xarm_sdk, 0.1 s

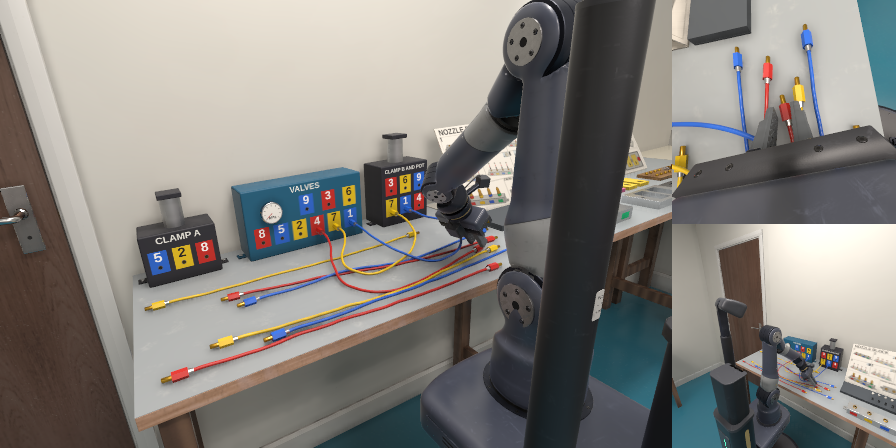R 358 -176 32, 10 -63 -77, -99 -16 0, 21. Base. Camera -254 509 398, 85 -42 -33, -47 -88 -7
arm.set_servo_cartesian([358.3, -176.4, 32.5, 179.9, -39.6, -80.6])
arm.set_gripper_position(159)
base.move(0.0, 0.0, 0.0)

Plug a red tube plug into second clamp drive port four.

arm.set_servo_cartesian([358.5, -176.1, 22.2, 180.0, -39.6, -80.7])
